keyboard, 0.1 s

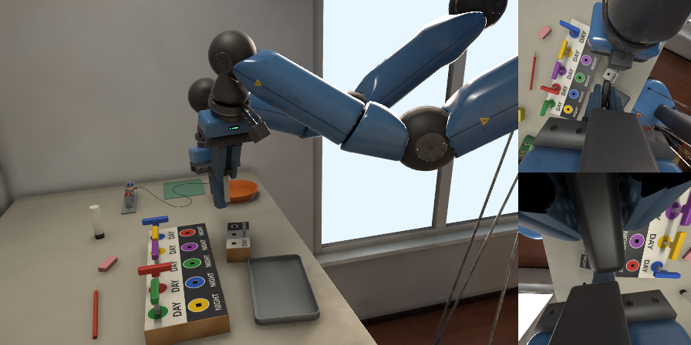R -99 337 788, 5 99 -12, -90 0 -44, 0. L -74 241 710, -14 95 29, 90 0 44, 15. Camera 450, -1 33 94, 100 4 0

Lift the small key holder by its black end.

R> d2 f1 w1 e1 z40 L> x15
